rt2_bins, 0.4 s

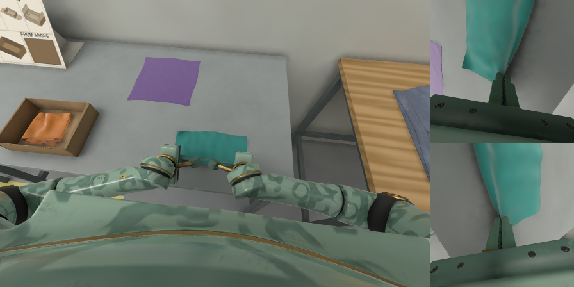R 343 -48 804, 51 2 -86, 86 2 51, 2. L 341 164 805, 54 0 -84, -84 -1 -54, 2. Base. Head 7 63. Camera 113 8 1400, 45 5 -89, 12 -99 0

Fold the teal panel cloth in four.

0 129 128 129 128 128 128 204 130 128 129 128 128 128 205 128 128 128 128 128
